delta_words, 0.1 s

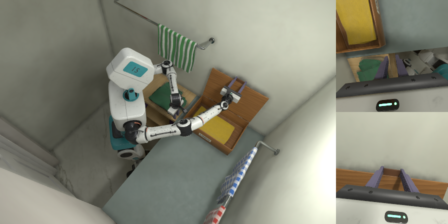R 551 1058 893, 60 -3 80, 80 0 -60, 60. L 121 1302 744, 9 99 7, -60 11 -79, 26. Base. Camera 2303, 4 86 51, 100 -5 0

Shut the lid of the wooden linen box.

R near 2 close 5 L right 0 B500500500
